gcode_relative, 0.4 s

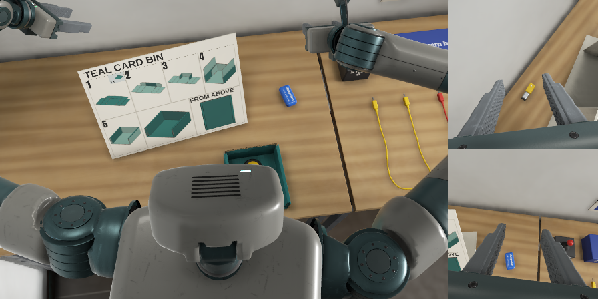R 620 -171 1200, 67 14 -73, 20 -98 0, 56. L 647 436 1107, 51 -35 -79, -56 -83 1, 60. Base. Camera -34 -15 2096, 35 4 -94, 10 -99 0

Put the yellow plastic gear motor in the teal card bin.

T2 G91 G1 X15.3 Y4.4 Z-87.7 A-2.8 B-3.1 C-13.4 S60.4
